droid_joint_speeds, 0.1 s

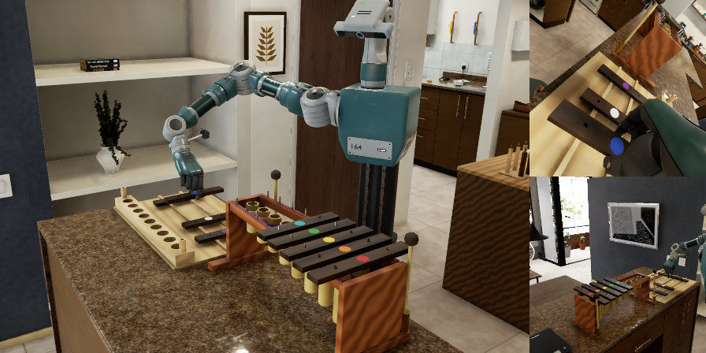R joints 59 113 -87 96 141 -63 -100, 267 -503 84, 0 0 -100, 47 88 0, 15, tips 15 26 124, 15 67 125, 7 44 63, -10 42 56, -22 42 51. Torso joints 876. Base. Camera 1519 431 663, -83 -45 -32, -48 88 1

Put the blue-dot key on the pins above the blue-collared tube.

[-0.04, 0.02, 0.60, 0.47, -0.23, -0.02, 0.80, 1.00, 0.000, 0.000, 0.000, 0.000, 0.000, 0.000, 0.000, 0.000, 0.000, 0.000, 0.000, 0.000, 0.000, 0.000, 0.000, 0.000, 0.000, 0.000, 0.00]
